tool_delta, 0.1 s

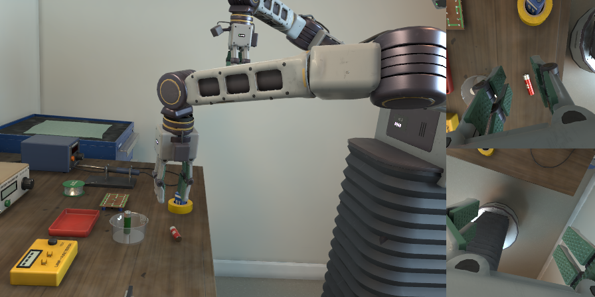R 41 50 1082, 0 100 0, -8 0 100, 112. L -87 292 778, -5 98 17, 93 -2 37, 40. Camera 389, 2 23 97, 100 -10 0

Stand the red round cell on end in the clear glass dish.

R500500500500500500500 L503506510502485498500
